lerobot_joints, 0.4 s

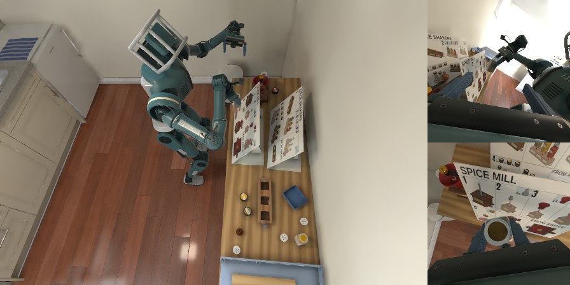R joints 83 36 -64 125 -106 100 60, 417 -88 1102, 39 15 -91, 38 -92 2, 45. L joints 27 41 5 103 -51 88 -34, 409 214 1171, -2 -100 -7, -96 0 29, 110. Torso joints 431. Base. Camera 418 -955 2192, -10 48 -87, 99 3 -10
{"right_j1.pos": 82.7, "right_j2.pos": 36.2, "right_j3.pos": -64.2, "right_j4.pos": 125.2, "right_j5.pos": -105.7, "right_j6.pos": 100.4, "right_j7.pos": 60.1, "right_grip.pos": 41, "left_j1.pos": 26.5, "left_j2.pos": 41.4, "left_j3.pos": 4.6, "left_j4.pos": 103.1, "left_j5.pos": -51.1, "left_j6.pos": 88.1, "left_j7.pos": -34.0, "left_grip.pos": 100, "t1.pos": 430.8, "forward.pos": 0.0, "left.pos": 0.0, "turn_left.pos": 0.0}

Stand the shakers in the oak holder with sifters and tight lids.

{"right_j1.pos": 82.8, "right_j2.pos": 36.2, "right_j3.pos": -64.2, "right_j4.pos": 125.2, "right_j5.pos": -105.6, "right_j6.pos": 100.5, "right_j7.pos": 60.2, "right_grip.pos": 32, "left_j1.pos": 26.4, "left_j2.pos": 41.4, "left_j3.pos": 4.6, "left_j4.pos": 103.2, "left_j5.pos": -51.1, "left_j6.pos": 88.1, "left_j7.pos": -34.0, "left_grip.pos": 100, "t1.pos": 430.8, "forward.pos": 15.4, "left.pos": 47.9, "turn_left.pos": -1.2}
